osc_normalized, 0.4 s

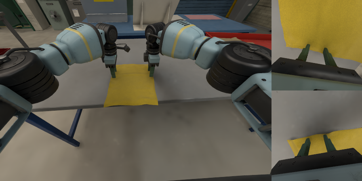R 691 -115 21, 0 -1 -100, -100 -2 0, 46. L 692 97 22, 1 1 -100, -100 0 -1, 46. Base. Head -3 48. Camera 232 -4 374, 67 -3 -74, -5 -100 0

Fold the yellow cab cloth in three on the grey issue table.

[-0.008, 0.003, -0.055, 0.000, 0.000, 0.000, 0.17, -0.014, 0.007, -0.050, 0.000, 0.000, 0.000, 0.16, 0.000, 0.000, 0.000, 0.000, 0.000]
